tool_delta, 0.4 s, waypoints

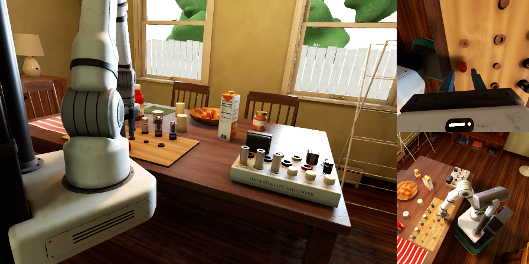R -262 326 869, 0 100 0, 41 0 91, 40. Base. Camera 400, 2 32 95, 100 -6 0

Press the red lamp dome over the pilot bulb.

R500500506498501500500 B499500500
